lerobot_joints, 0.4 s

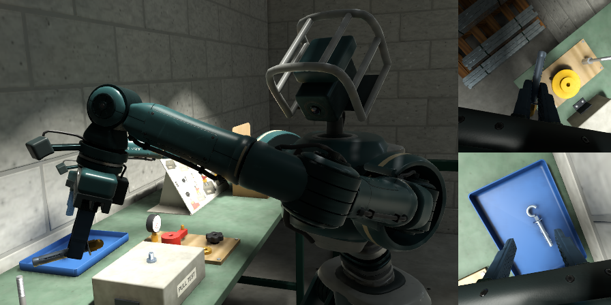R joints 93 67 -84 70 -93 81 -31, 551 -510 122, 31 0 -95, 54 -83 18, 61. L joints 108 24 -82 65 -92 94 35, 613 148 273, 34 -5 -94, -11 -99 2, 11. Torso joints 351. Base. Camera 658 776 509, -42 -89 -18, -90 43 -4
{"right_j1.pos": 92.8, "right_j2.pos": 67.0, "right_j3.pos": -83.7, "right_j4.pos": 70.3, "right_j5.pos": -93.0, "right_j6.pos": 80.8, "right_j7.pos": -31.1, "right_grip.pos": 55, "left_j1.pos": 108.2, "left_j2.pos": 24.0, "left_j3.pos": -82.0, "left_j4.pos": 64.5, "left_j5.pos": -92.2, "left_j6.pos": 93.9, "left_j7.pos": 34.6, "left_grip.pos": 10, "t1.pos": 350.6, "forward.pos": 0.0, "left.pos": 0.0, "turn_left.pos": 0.0}

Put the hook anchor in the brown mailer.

{"right_j1.pos": 92.1, "right_j2.pos": 60.3, "right_j3.pos": -83.0, "right_j4.pos": 55.3, "right_j5.pos": -90.6, "right_j6.pos": 81.4, "right_j7.pos": -53.7, "right_grip.pos": 55, "left_j1.pos": 108.2, "left_j2.pos": 24.0, "left_j3.pos": -82.0, "left_j4.pos": 64.5, "left_j5.pos": -92.1, "left_j6.pos": 93.9, "left_j7.pos": 34.6, "left_grip.pos": 0, "t1.pos": 350.6, "forward.pos": -0.1, "left.pos": 0.0, "turn_left.pos": 0.0}
